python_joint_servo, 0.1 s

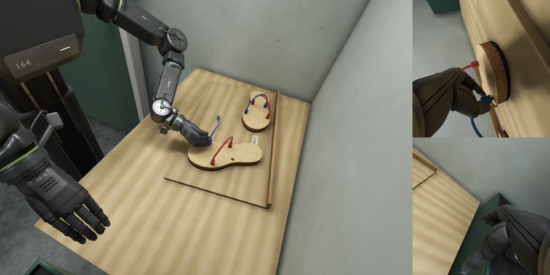R joints 91 62 -94 119 -124 68 -115, 523 -224 246, 0 0 -100, 100 0 0, 81, tips 13 -10 103, 18 89 104, 3 90 105, -11 90 102, -24 88 86. L joints 47 41 -90 101 -20 -73 35, 550 206 56, 53 68 -50, -80 60 -3, 6, tips 12 -26 104, 13 -51 106, 6 -37 54, -8 -36 47, -19 -35 44. Torso joints 779. Base. Camera 774 -258 638, -30 60 -74, 85 52 7
right.servo_j([1.589, 1.074, -1.644, 2.077, -2.168, 1.195, -2.011])
right.gripper.move(0.081)
right.move_thumb(0.013, -0.010, 0.103)
right.move_index(0.018, 0.089, 0.104)
right.move_middle(0.003, 0.090, 0.105)
right.move_ring(-0.011, 0.090, 0.102)
right.move_little(-0.024, 0.088, 0.086)
left.servo_j([0.825, 0.711, -1.568, 1.764, -0.357, -1.268, 0.610])
left.gripper.move(0.006)
left.move_thumb(0.012, -0.026, 0.104)
left.move_index(0.013, -0.051, 0.106)
left.move_middle(0.006, -0.037, 0.054)
left.move_ring(-0.008, -0.036, 0.047)
left.move_little(-0.019, -0.035, 0.044)
torso.move(0.779)
base.move(0.000, 0.000, 0.000)

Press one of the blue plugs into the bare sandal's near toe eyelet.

right.servo_j([1.590, 1.075, -1.643, 2.078, -2.167, 1.196, -2.011])
left.servo_j([0.784, 0.688, -1.549, 1.843, -0.377, -1.363, 0.645])
left.gripper.move(0.018)
left.move_thumb(0.012, -0.018, 0.104)
left.move_index(0.012, -0.061, 0.105)
left.move_middle(0.006, -0.037, 0.057)
left.move_ring(-0.008, -0.035, 0.050)
left.move_little(-0.018, -0.034, 0.046)
